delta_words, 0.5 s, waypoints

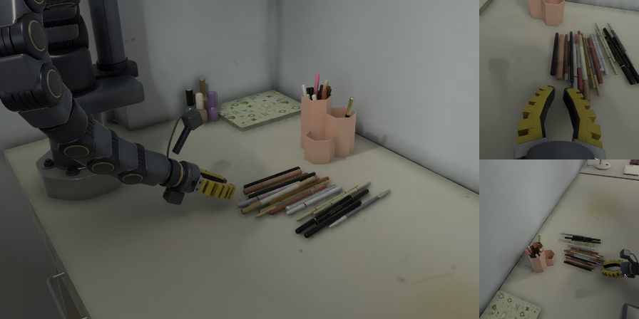R -50 467 777, 73 52 45, 53 0 -85, 14. Camera 501, -2 47 88, 100 4 0

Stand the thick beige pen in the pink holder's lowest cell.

R left 4 down 24 near 2 tipaway 0 close 2
